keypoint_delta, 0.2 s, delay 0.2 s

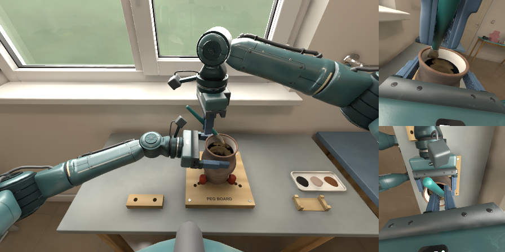R 50 290 338, 0 100 -1, -14 1 99, 12. L 97 366 321, 99 12 0, 0 0 -100, 93. Base. Head 0 40. Camera 516, 0 64 77, 100 0 0

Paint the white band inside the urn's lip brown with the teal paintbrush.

R498500464513500520490500481 L500500499500500509501500489 B500500500 E499500
